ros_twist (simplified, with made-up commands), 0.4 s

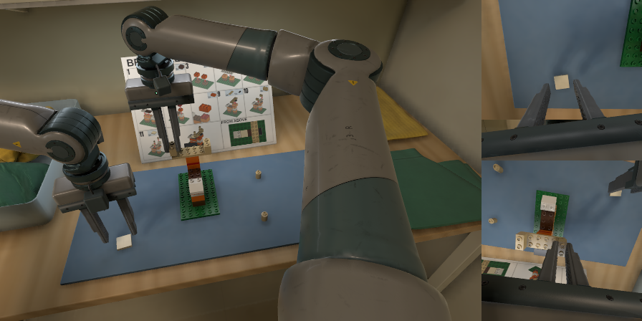R 640 -70 154, 0 0 -100, -11 99 0, 15. L 480 48 53, 0 0 -100, 24 -97 0, 47. Camera 94 -183 585, 74 -7 -67, -10 -100 -1

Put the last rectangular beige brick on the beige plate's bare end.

right_twist: {linear: {x: 0.001, y: -0.004, z: -0.002}, angular: {x: 0.02, y: -0.01, z: -0.02}}
right_gripper: {position: 0.000}
left_twist: {linear: {x: 0.000, y: 0.000, z: 0.000}, angular: {x: 0.00, y: 0.00, z: 0.00}}
left_gripper: {position: 0.047}
